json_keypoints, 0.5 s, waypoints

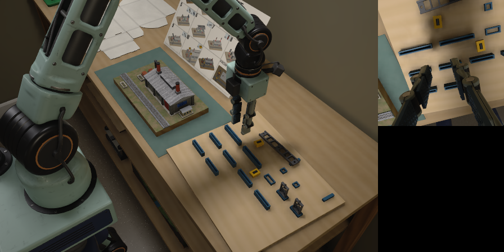R 514 -15 140, 0 1 -100, -7 -100 -1, 35. Base. Camera 22 -524 871, 37 58 -73, 83 -55 -2
{"arm": {"points": [514.6, -16.2, 260.4, 516.2, 12.0, 140.6, 512.6, -42.7, 140.3]}, "base": [0.0, 0.0, 0.000]}

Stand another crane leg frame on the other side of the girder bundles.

{"arm": {"points": [517.8, -202.5, 221.3, 520.5, -175.0, 101.4, 515.7, -229.7, 101.3]}}
